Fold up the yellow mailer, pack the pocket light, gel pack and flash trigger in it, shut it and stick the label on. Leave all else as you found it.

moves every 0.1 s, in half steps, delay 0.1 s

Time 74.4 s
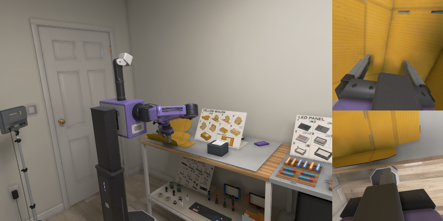C511 R503647651514597519573503432000e540567575 L501647714540587530440549437094e406578732

L498500502
hold
hold
hold
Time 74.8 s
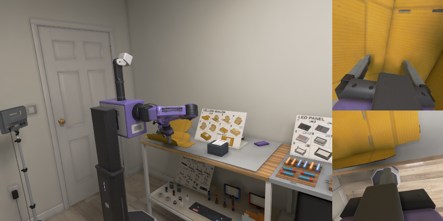C511 R503647651514597520573503431000e540567574 L501647715540586531440550437094e406577732

L500500500
R500498498
hold
R500500498
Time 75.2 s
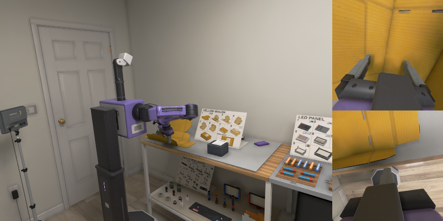C511 R504647651514597520573503432000e540567574 L501647715540586531440550437094e406577732

hold
hold
hold
R506516498504500500500 L512510508500498500500
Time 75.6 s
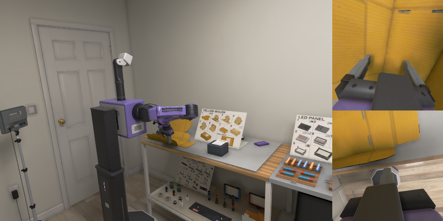C511 R504647651514597520573503432000e540567574 L501647714540586531440550437094e406577732

R512532496508500500500 L523520513
R518546493510500498500 L525526515
R522550497512498498500 L518524511500498500500
R537538517518500495500 L510520508
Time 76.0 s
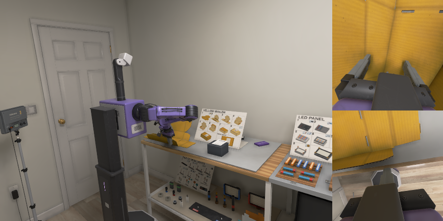C511 R505652650515596523573506432000e540569572 L504650716539586531441550437094e408578731

R550522540522500493500 L504518504
R560508558524502497500 L500516502
R561502566518500505500 L500518502
R555498574513500516500e503498514
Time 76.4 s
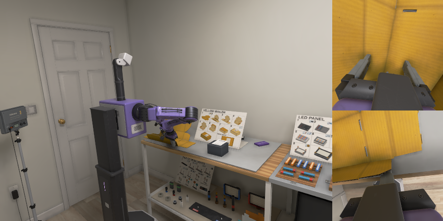C511 R513656656517593533573511432000e539571569 L505652717539586532441550437093e410579730

R543494584505498522500e506494538
R518490595497496526500e507494568
R490488600491494526500e504494596
R456490592481494521500 Le498514498
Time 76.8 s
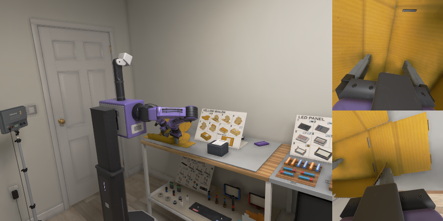C511 R519655668506593535572521434000e540571574 L505652717539587531441549436093e410579730

R429494573473494513500
R414500543468496507500
R415502517470496503500
R438504502478498501500
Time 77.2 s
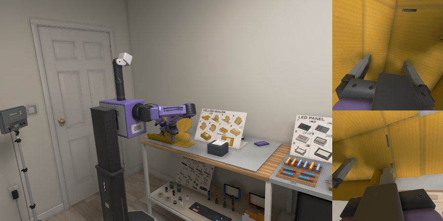C511 R508654679497598522572517433000e540569593 L505652717538587531441549436093e410580730

R472502499488498502500
R528494503498498508500
R574484505507498514500
R586466499513500516500e515506427
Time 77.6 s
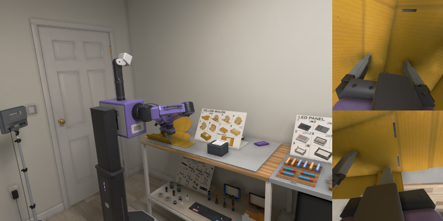C511 R505654679495599515573514433000e538568601 L505652717539587531441549436093e410580730

R574454489515500515500
R553444482517502513500
R545442480516502511500
R554446488518502511500
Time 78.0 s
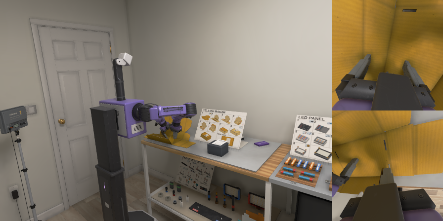C511 R516647678488596523571525434000e540568589 L505652717539587531441549436093e410580730

R566456497518502511500
R576462505518502511500
R576468509518502511500
R556478506514502507500
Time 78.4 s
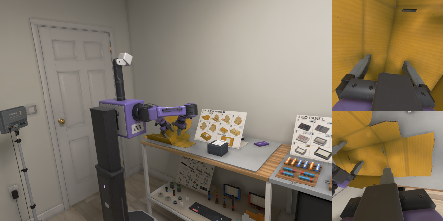C511 R527639677481592534568537437000e540567577 L505652717539587531441549436093e410580730

R534486505
hold
hold
hold
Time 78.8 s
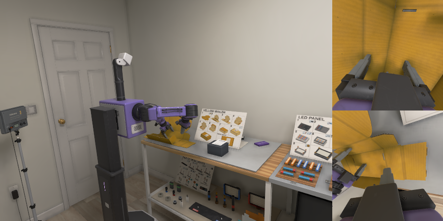C511 R531637677480590538567541438000e540567575 L505652717539587531441549436093e410580730

hold
hold
hold
R502504504
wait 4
R543504520508502506500e500518506 Le498506500
R582506541514502511500e501526520
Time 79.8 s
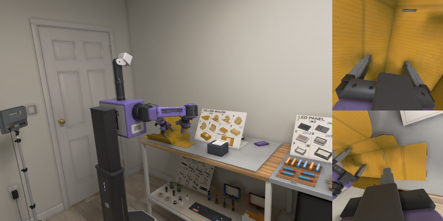C511 R531637677480590538567541438000e540567575 L505652717539587531441549436093e410580730

R602512556516502511500e499534536
R593516562512502510500e500528558
R577518563508500508500e497530566
R569524565
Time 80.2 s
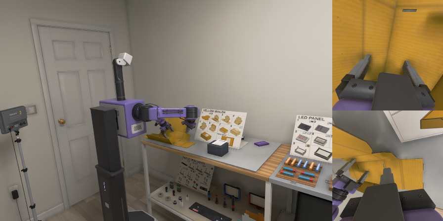C511 R544638684476586544564549441000e540571580 L505652717539587531441549436093e410580730

R561544568504500506500
R549568564502500506500
R516576543500498506500
R481566515
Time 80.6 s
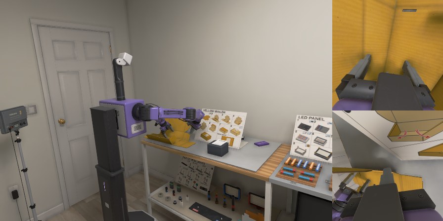C511 R554644694472584546562552442000e539577593 L505652717539587531441549436093e410580730

R445544470
R423524433e516492409
R417510421500500498500e516484397
R415508431498500496500e511482416
